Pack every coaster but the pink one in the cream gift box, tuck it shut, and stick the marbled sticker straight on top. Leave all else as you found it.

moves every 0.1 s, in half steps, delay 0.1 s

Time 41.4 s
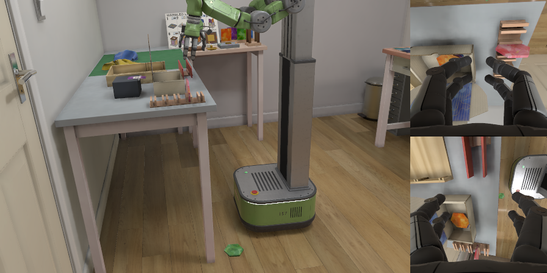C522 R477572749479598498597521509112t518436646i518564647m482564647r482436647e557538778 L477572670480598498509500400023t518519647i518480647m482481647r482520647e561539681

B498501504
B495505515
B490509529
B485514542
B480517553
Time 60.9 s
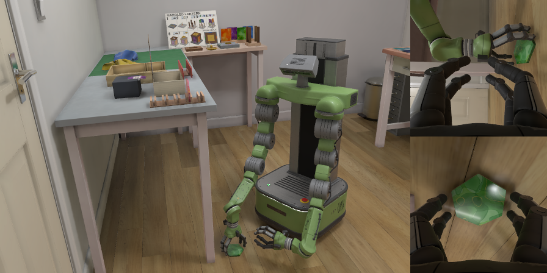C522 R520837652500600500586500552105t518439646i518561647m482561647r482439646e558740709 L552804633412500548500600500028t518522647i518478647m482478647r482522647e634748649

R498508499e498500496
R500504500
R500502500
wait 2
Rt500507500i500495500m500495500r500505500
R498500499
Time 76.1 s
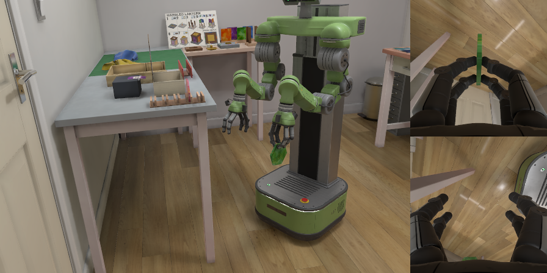C522 R528665667484598487574520564101t518441647i518559647m482559647r482441646e575635735 L571658600484598486565500424001t518509646i518492646m482492646r482509647e631631655

R502462501e500464500 L502462501e500462500
R502466501e502466501 L502466501e500466500
R500470503e502470501 L500470503e500470503
R500478503e502474504 L500476503e500474503
R502484501e500482503 L502484501e500482503
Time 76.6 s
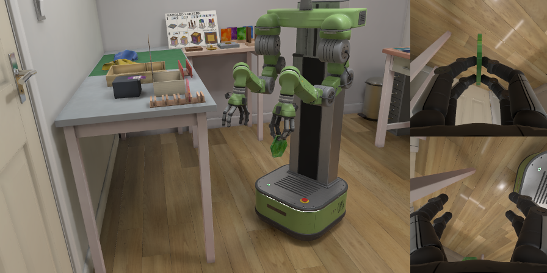C522 R528656667484598487574521564101t518441647i518559647m482559647r482441646e575626735 L571650600484598486565500424001t518509646i518492646m482492646r482509647e631623656

Le500494500
Re500498500 L500496500e500498500
Le498500499
Re499500502 Le500498500
hold
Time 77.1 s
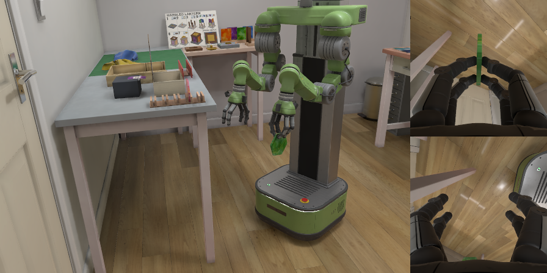C522 R528655667484598487574520564101t518441647i518559647m482559647r482441646e575625735 L571649600484598487565500424001t518509646i518492646m482492646r482509647e631622656

hold
R499496502e500498500 L502496501e500498500
R499490502e500492500 L502490501e500492500
R502482501e500484500 L502482501e500484500
R502474501e500476500 L502474501e500478500
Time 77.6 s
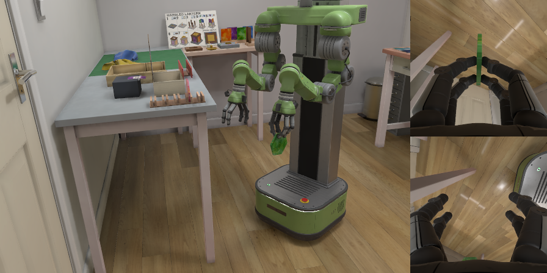C522 R528654667484598487574520564101t518441647i518559647m482559647r482441646e575624735 L571647600484598487565500424001t518509646i518492646m482492646r482509647e631620656

R502468501e500472500 L502466501e498472499
R502460501e498468499 L500458503e498466499
R502458501e498464499 L500458503e498462499
R499460502e500462500 L500460503e498462499
R500464503e500464500 L502462501e500464500
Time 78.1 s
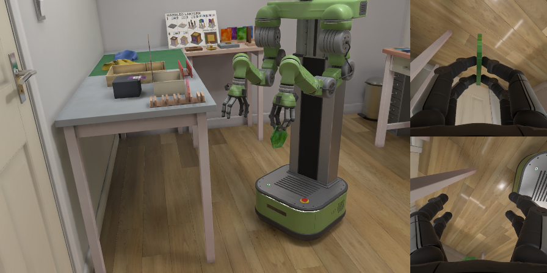C522 R528644667484598487574521564101t518441647i518559647m482559647r482441646e575615735 L571638600484598486565500424001t518509646i518492646m482492646r482509647e631611655

R502464501e500466500 L502462501e500464500
R502462501e500464500 L502462501e500464500
R500462500e500464500 L502462501e500464500
R502464501e500466500 L502464501e500466500
R502464501e500466500 L502464501e498466499
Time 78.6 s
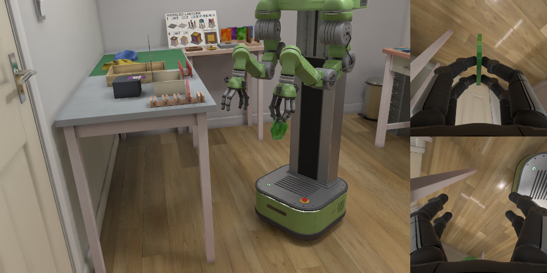C522 R528635667484598487574520564101t518441647i518559647m482559647r482441646e575605735 L571629600484598486565500424001t518509646i518492646m482492646r482509647e631602655

R502464501e500466500 L500462503e498464499
R500462503e500464500 L500462503e498464499
R500464503e500466500 L502464501e500466500
R502468501e500468500 L502466501e500468500
R502470501e500470500 L502468501e500468500
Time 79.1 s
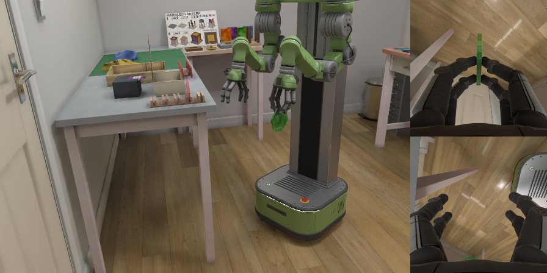C522 R528626667484598487574520564101t518441647i518559647m482559647r482441646e575596735 L571619600484598486565500424001t518509646i518492646m482492646r482509647e631593655

R502468501e500468500 L502468501e500468500
R500464500e500466500 L502464501e498466499
R502464501e500466500 L500464503e498466499
R500464503e500468500 L500464503e498466499
R500466503e500470500 L502466501e500468500
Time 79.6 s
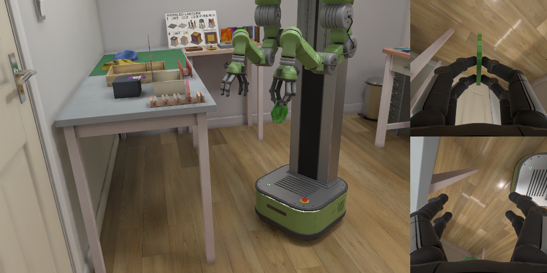C522 R528617667484598487574520564101t518441647i518559647m482559647r482441646e575588735 L571611600484598487565500424001t518509646i518492646m482492646r482509647e631584655

R502466501e500468500 L502466501e500468500
R502468501e500468500 L502466501e500468500
R502468501e500468500 L500466503e500468500
R502468501e500468500 L502466501e498468499
R502466501e500468500 L502466501e498468499
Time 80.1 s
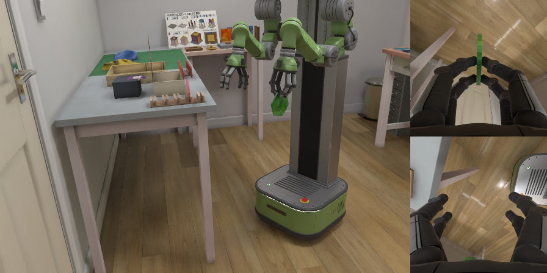C522 R528609667484598487574520564101t518441647i518559647m482559647r482441646e575579735 L571602600484598487565500424001t518509646i518492646m482492646r482509647e631576655

R500466503e500468500 L502466501e500468500
R500466503e500470500 L500466503e500468500
R502468501e500470500 L500466503e500468500
R502468501e500470500 L502468501e500468500
R502468501e500468500 L502468501e500468500
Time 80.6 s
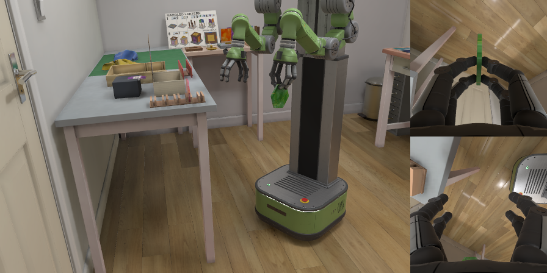C522 R528600667484598487574520564101t518441647i518559647m482559647r482441646e575571735 L571594600484598487565500424001t518509646i518492646m482492646r482509647e631567655

R502468501e500468500 L502468501e500470500
R502470501e500470500 L500468503e498470499
R500470503e500472500 L500468503e499470502
R500468503e500470500 L502466501e498468499
R500468503e500470500 L502468501e500468500
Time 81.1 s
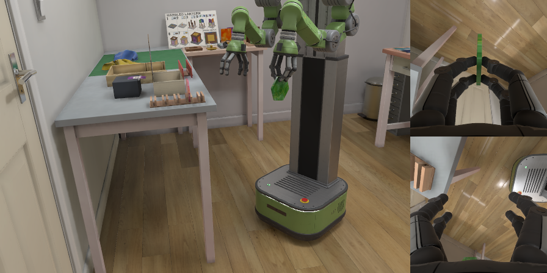C522 R528592667484598487574520564101t518441647i518559647m482559647r482441646e575563735 L571586600484598487565500424001t518509646i518492646m482492646r482509647e631559655

R502466501e500468500 L502466501e498468499
R502466501e500468500 L500466503e498470499
R502470501e500470500 L502468501e500470500
R502472501e500472500 L502470501e500470500
R502470501e500472500 L502470501e500470500
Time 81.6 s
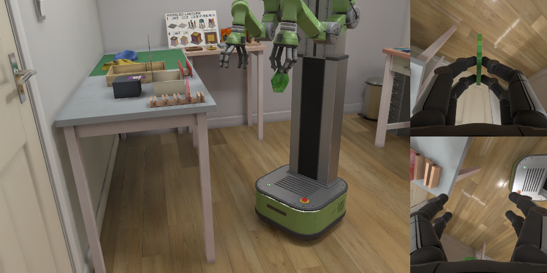C522 R528584667484598487574520564101t518441647i518559647m482559647r482441646e575555735 L571578600484598487565500424001t518509646i518492646m482492646r482509647e631551655

R500468503e500470500 L500466503e498470499
R500468503e500470500 L500468503e500470500
R502468501e500470500 L502468501e500470500
R502468501e500470500 L503470502e500470500
R502470501e500472500 L502468501e499470502
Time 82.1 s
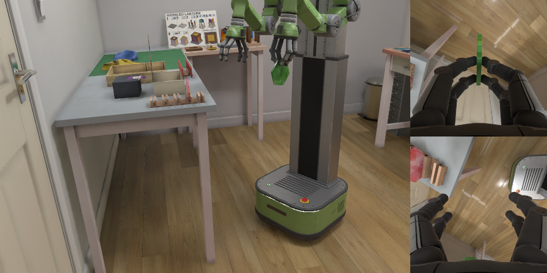C522 R528576667484598487574520564101t518441647i518559647m482559647r482441646e575547735 L571570600484598487565500424001t518509646i518492646m482492646r482509647e631543655

R500470503e500472500 L500470503e499470502
R500472503e500472503 L500472503e499472502
R502478501e500474503 L502476501e500476503
R502486501e500482503 L502484501e502484501
Le500494500
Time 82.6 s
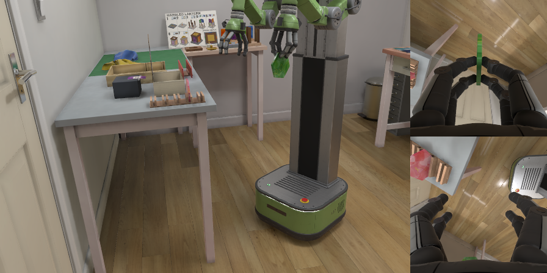C522 R528570667484598487574520564101t518441647i518559647m482559647r482441646e575540735 L571563600484598486565500424001t518509646i518492646m482492646r482509647e631536656

hold
hold
Re502500501 Le500498500
hold
Lm500529482 B500500499
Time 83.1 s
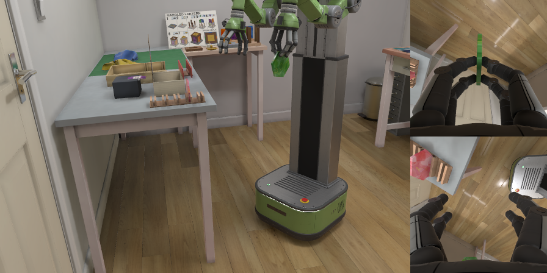C522 R528569667484598487574520564101t518441647i518559647m482559647r482441646e575540735 L571563600484598487565500424001t518509646i518492646m482492646r482509647e631536656

B502498493
B507494482
B512489468
B516485455
B519481444
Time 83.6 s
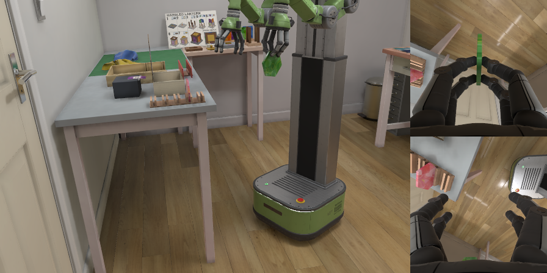C522 R519569676483598488579521557101t518441647i518559647m482559647r482441646e571540740 L556563605482598488558501418001t518509646i518492646m482492646r482509647e620536656

L494498505 B522478435
B524476428
B526475424
B526474422
B525474423
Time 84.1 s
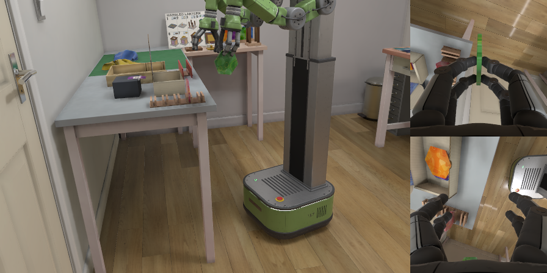C522 R493569708481598493592520534101t518441647i518559647m482559647r482441646e560540756 L510563631480598493535500406001t518509646i518492646m482492646r482509647e586536663

B524475426
B523477432
B521480440
B518483450
B513487461
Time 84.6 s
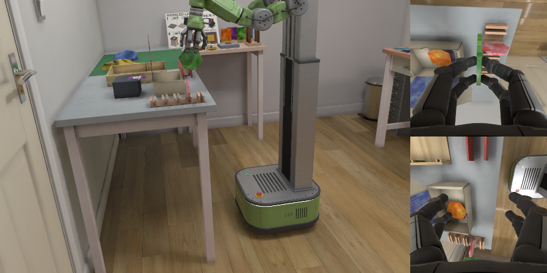C522 R477570743480598497597520512101t518441647i518559647m482559647r482441646e555540773 L476563664480598497512500401001t518509646i518492646m482492646r482509647e558536677

B509492474
B504497488
hold
hold
hold
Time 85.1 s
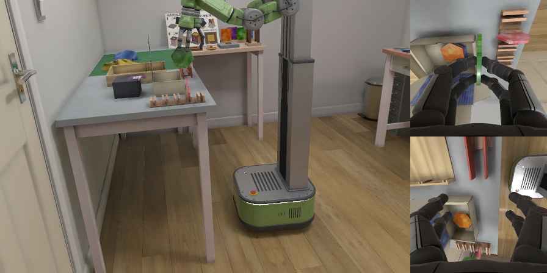C522 R476569750480598499598521507101t518441647i518559647m482559647r482441646e555540777 L471563671479598499507500400001t518509646i518492646m482492646r482509647e553536680

hold
hold
hold
hold
hold
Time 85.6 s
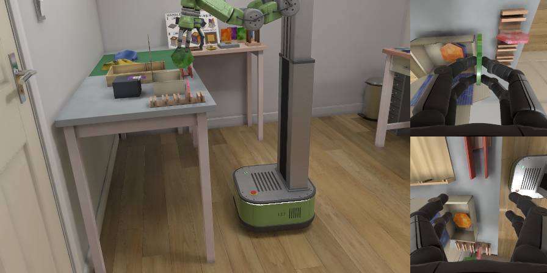C522 R476569750480598499598520507101t518441647i518559647m482559647r482441646e554540777 L470563671479598499507500400001t518509646i518492646m482492646r482509647e552536680

hold
hold
R489496502497500498500t500505499i500495500m500495500r500506500 L487504518492498497500
R470492503494498495500t500510499i500490500m500490500r500511500e464500491 L466512540486494492500
R448486507489496492500t500511500i500488500m500488500r500513500e443494491 L451518558479492488500
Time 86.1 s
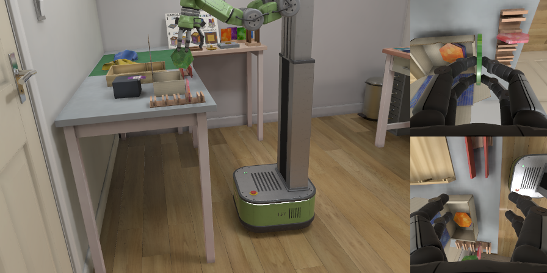C522 R474568750481598496598519507092t518446646i518555647m482555647r482446646e551539776 L468564674482598493509495401001t518509646i518492646m482492646r482509647e548536681

R435482508484496491500t500508500i500488500m500488500r500513500 L444520568473492486500
R425480508483494490500t500505500i500488500m500488500r500513500 L439522574471492486500e420482546
R423480508481494489500t500504500i500488500m500488500r500513500 L440526573472490487500e414484551
R421476507479494488500t500505500i500488500m500488500r500512500 L448532566472492487500
R421474507478494489500t500507500i500488500m500488500r500512500 L456544557472494487500
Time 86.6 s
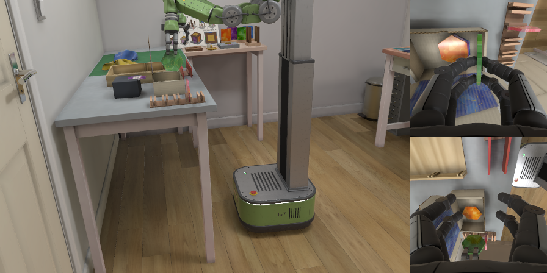C522 R454564751493598480599509510064t518456646i518537647m482537647r482465646e529532775 L452572691497595468514468406001t518509646i518492646m482492646r482509647e528531693

R421474507480494490500t500509500i500488500m500488500r500512500 L468558544477494488500
R421476507480494490500t500512500i500488500m500488500r500512500 L479566529480496490500
R428478504481496492500t500512500i500488500m500488500r500511500 L488566516485498494500
R438480504483496493500t500512500i500495500m500495500r500504500 L494560508489500495500
R454484502487498493500t500512500i500495500m500495500r500504500 L500546500
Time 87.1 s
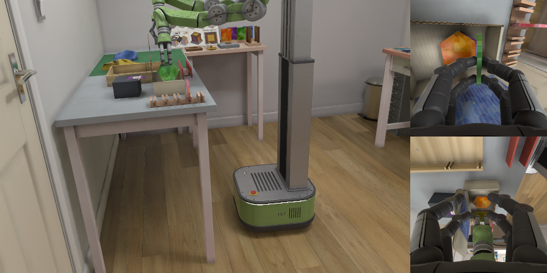C522 R434558753504593463599501514031t518473647i518520647m482520647r482480646e506521778 L446587698507587451513451414001t518509646i518492646m482492646r482509647e515530703

R470488501492498497500t500503500 L504532498498500499500
R486494499t500504498i500489497m500489497r500511497 L505516496
R498496499499500502500t500502500i500498500m500498500r500501500
Rt500504500 L504498498
hold
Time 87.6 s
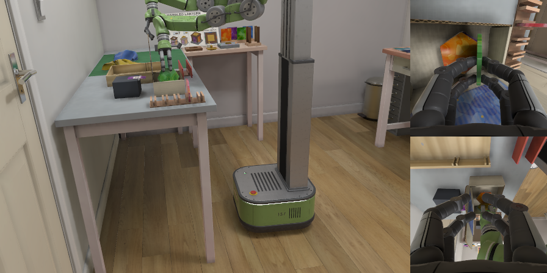C522 R429557753506591460599500515019t518480646i518515646m482515646r482484646e501518780 L447592698508587451513450414001t518509646i518492646m482492646r482509647e515532703

Ri500498499m500498499r500503499
Rt500507497i500487495m500487495r500514495
R504500498t500501500i500498500m500498500r500501500
Rt500505498i500494498m500494498r500506498 L504498498
Rt500498502i500508503m500508503r500492503
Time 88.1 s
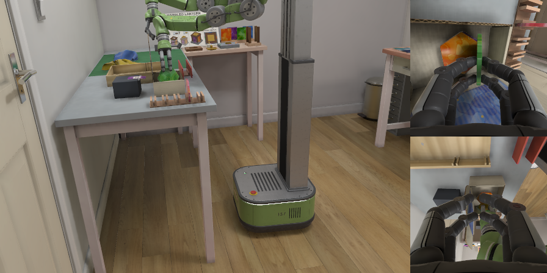C522 R429557753506591460599500515009t518485645i518510645m482510645r482489644e501518779 L446592698508587451513450414001t518509646i518492646m482492646r482509647e515532703

hold
hold
hold
L502504511t500490495i500514493m500516492r500485493
L500512524t500501500i500501500m500501500r500499500
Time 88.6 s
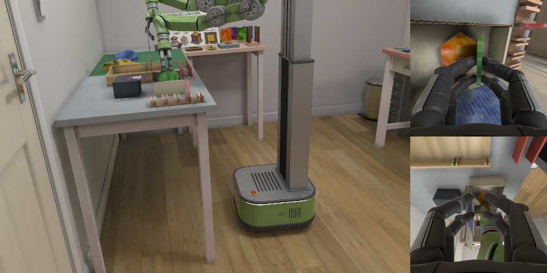C522 R429557753506591460599500515017t518483647i518516647m482516647r482484646e501518779 L446593699508587451513450414002t518509646i518491646m482492646r482509647e515532703

L497522535i500499500m500499500r500501500
L497530538502500501500t500501500i500499500m500499500r500501500
L497536532510500503500t500502500i500499499m500499499r500502500
L500542524524500505500t500503500i500499499m500499499r500503500
L502544514540500507500t500509500i500493499m500492499r500510500
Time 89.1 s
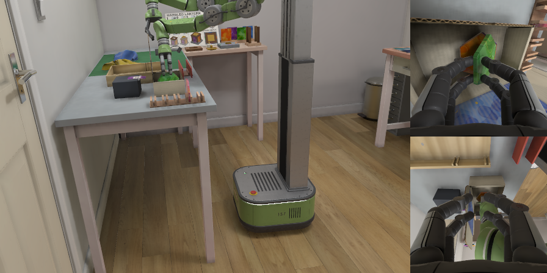C522 R429557753506591460599500515017t518483647i518516647m482516647r482484646e501518779 L445601708507590457514456411010t518512646i518486647m482486648r482513647e512532706

L504542505551500507500t500510500i500492498m500492498r500510499
L504526498557500509500t500510501m500495498r500507500
L504510495555500510500t500507501i500499498r500504501
L501484496537500507500t500502500
L501466498518502503500t500493498i500509498m500509498r500492498
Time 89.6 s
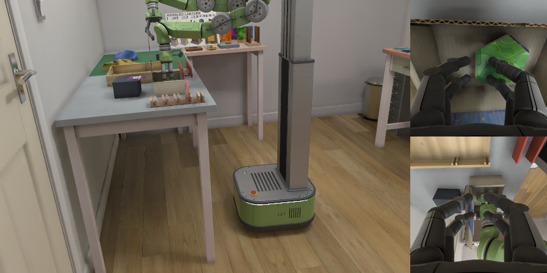C522 R429557753506591460599500515017t518483647i518516647m482516647r482484646e501518779 L445606710500600498515498401030t518524647i518478646m482478646r482523646e521540694

L506452495507508500500t500498500i500500501m500501501r500498500e503494490
L513440482507516500500t500497500i500503500m500504500r500495499e509496484
L518426454510532503500t500491497i500512496m500513495r500486495
L524416426514550505500t500498500i500502500m500503500r500498500
L526416406515560506500t500502501i500497502m500496502r500504502
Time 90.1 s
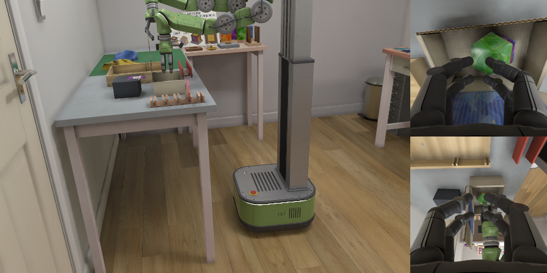C522 R429557753506591460599500515017t518483647i518516647m482516647r482484646e501518779 L448589702498600507493507401010t518515644i518488644m482489643r482511643e526539688

L525420397514564508500t500505502m500491503r500508503
L522424395513566509500
R501500498 L521426396513566512500i500498500
R495506486 L514428402512566514500
R489512475 L505436407513566517500
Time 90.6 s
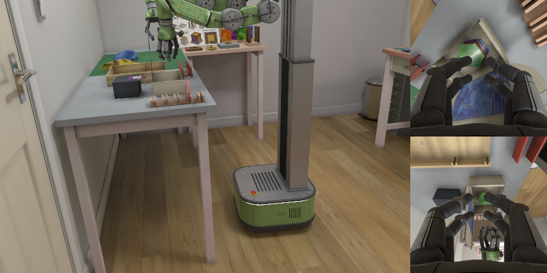C522 R429558752506591460599500515017t518483647i518517647m482516647r482484646e500518779 L453570676496597523438515423023t518519646i518481647m482481646r482519646e528533674

R485514467 L479452423512566518500
R483516463 L453472439513564519500
R481518462 L431486452514562522500
R483518463 L424494462512558524500
R485516467 L436504479509544521500
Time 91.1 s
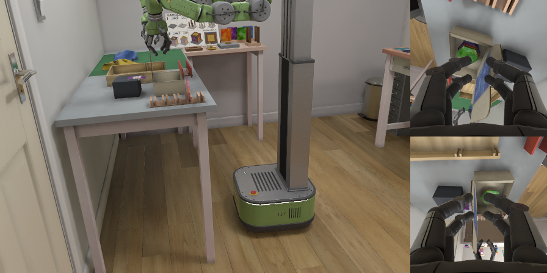C522 R424562742507592460599500515017t518483647i518517647m482516647r482483646e496519774 L439563660496593538404507472023t518519646i518480646m482480646r482519646e513525662

R488512472 L459510495504528515500
R496504485 L485508504500512510500
R504498498 Le500470503
Le503468502
Le500462503
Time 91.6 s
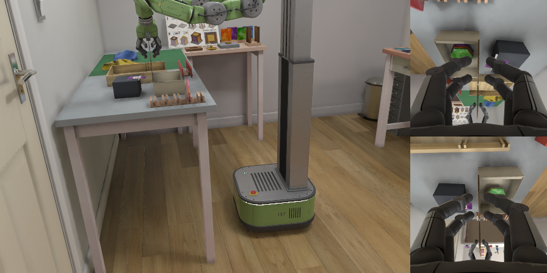C522 R422564738506592460599500515017t518483647i518517647m482516647r482483646e494518772 L434564659494591540401500485023t518519646i518480646m482480646r482519646e509526660

L500498503500500500500
hold
R500500503
L504500501
R504498505
